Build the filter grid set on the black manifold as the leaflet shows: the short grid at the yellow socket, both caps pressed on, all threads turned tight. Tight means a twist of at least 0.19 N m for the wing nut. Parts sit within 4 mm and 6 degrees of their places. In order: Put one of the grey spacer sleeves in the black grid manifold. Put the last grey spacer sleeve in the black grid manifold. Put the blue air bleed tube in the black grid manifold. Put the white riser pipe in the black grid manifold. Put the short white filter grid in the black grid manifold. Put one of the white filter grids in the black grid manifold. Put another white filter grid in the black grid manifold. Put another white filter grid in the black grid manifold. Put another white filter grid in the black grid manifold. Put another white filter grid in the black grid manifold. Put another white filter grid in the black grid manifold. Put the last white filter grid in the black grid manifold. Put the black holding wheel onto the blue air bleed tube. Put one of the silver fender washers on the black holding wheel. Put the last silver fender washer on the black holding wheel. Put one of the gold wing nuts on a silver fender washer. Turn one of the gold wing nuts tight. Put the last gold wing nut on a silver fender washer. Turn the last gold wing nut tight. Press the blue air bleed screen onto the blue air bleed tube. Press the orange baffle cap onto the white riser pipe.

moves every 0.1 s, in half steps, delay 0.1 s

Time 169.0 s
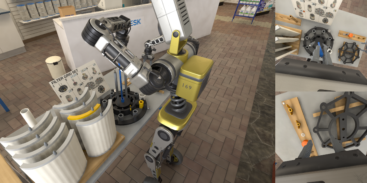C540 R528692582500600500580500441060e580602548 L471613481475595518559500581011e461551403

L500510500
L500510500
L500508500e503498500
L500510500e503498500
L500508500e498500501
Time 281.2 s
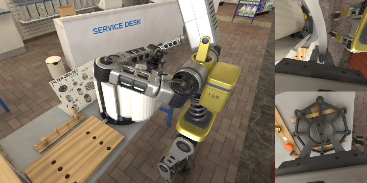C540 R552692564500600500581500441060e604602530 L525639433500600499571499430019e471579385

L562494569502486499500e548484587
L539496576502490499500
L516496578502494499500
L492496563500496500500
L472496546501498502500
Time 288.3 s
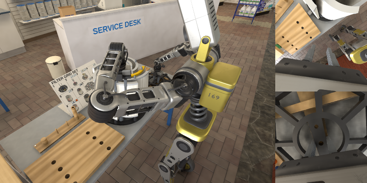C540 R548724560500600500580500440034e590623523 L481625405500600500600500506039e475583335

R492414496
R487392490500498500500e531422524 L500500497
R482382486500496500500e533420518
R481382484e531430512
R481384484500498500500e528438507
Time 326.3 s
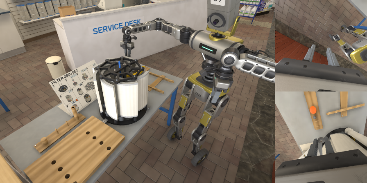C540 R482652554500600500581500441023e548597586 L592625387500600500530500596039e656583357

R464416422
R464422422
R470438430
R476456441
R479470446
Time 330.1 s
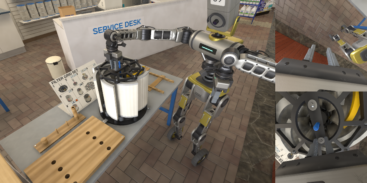C540 R465633469500600500581500441023e515593519 L592625387500600500530500596039e656584357

R500510500
R500510500
R500508500
R500506500
R500504500
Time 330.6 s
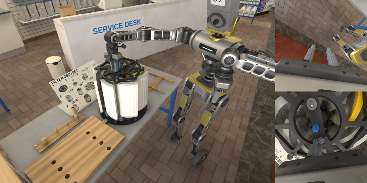C540 R465635469500600500581500441023e515594520 L592625387500600500530500596039e656584357

hold
hold
R500504500500500500510
R500504500500500500507
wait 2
R500490503
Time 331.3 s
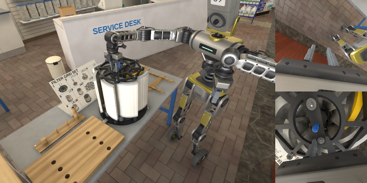C540 R465635469500600500581500441030e515594520 L592625387500600500530500596039e656584357

R496468505
R490454517
R480456537500502500500
R476468551
R480480550500502500500
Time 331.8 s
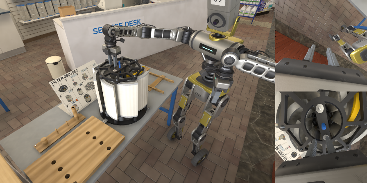C540 R462626475500600500580500440030e515590520 L592625387500600500530500596039e656584357

R491488562500502500500
R502490586500504500500
R514494605
R525500614500502500500
R532504613
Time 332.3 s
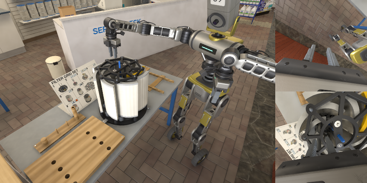C540 R462623495500600500579500438030e516590537 L592625387500600500530500596039e656584357

R536508611499502498500
R537514602499502498500
R534520589
R528520571502502499500
R522520553
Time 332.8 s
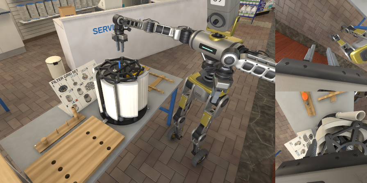C540 R472627526499600500578500437030e527595564 L592625387500600500530500596039e656584357

R521530552
R529548568499502498500
R536562578
R538572581500504500500
R539576578500504500503
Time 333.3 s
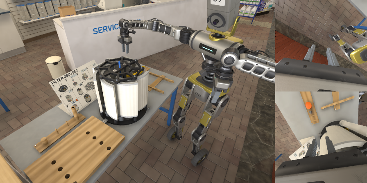C540 R480640544500600500576500436030e540597579 L592625387500600500530500596039e656584357

R539578578
R539580578500502500500
R539580576500504500500
R538580574500504500500e545496524
R539582576
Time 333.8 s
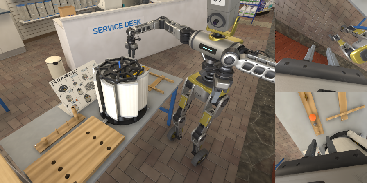C540 R491662566500600500574500433033e557595591 L592625387500600500530500596039e656584357

R538582577500504500500
R538580577
R538580574500502500500
R539582576500504500500
R539582576e501510502
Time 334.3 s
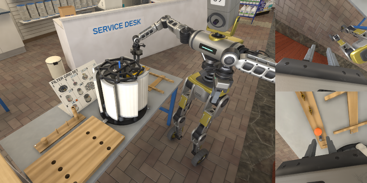C540 R502685587501600499572499431033e564594594 L592625387500600500530500596039e656584357

R538580574501502502500
R534574569501504502500
R533566560
R525554546500502500500e464514485
R516544535e460512480
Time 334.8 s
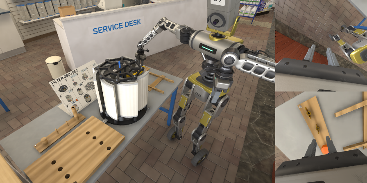C540 R512706606500600500570500429033e560598592 L592625387500600500530500596039e656583357

R511542522e458516477
R504544509
R501534504
R498516501
hold
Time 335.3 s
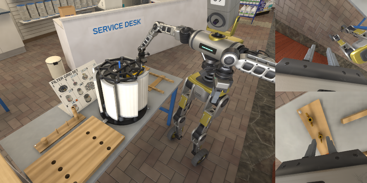C540 R514716610500600500570500429033e548602586 L592625387500600500530500596039e656583357

hold
hold
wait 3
R497516500500500500497
R496534501500500500496e470530473
R496538501e476536475
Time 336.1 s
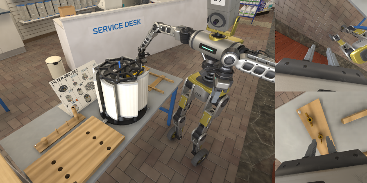C540 R514717610500600500570500429030e546604584 L592625387500600500530500596039e656583357

R500532500e484534482
R500520500e493524490
R499512498
hold
hold
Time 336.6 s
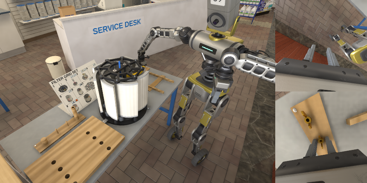C540 R513725610500600500570500429029e542611580 L592625387500600500530500596039e656583357

R501498502500500500471
hold
R500500500
hold
hold
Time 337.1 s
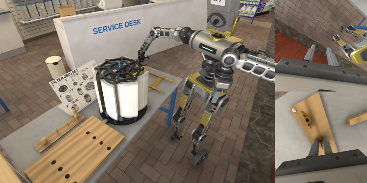C540 R513725610500600500570500429017e542611580 L592625387500600500530500596039e656583357

hold
R500474500
R499448498500498500500
R495436486500494500500
R490432473500488500500e548446537 Le501500502
R480426460500480500500
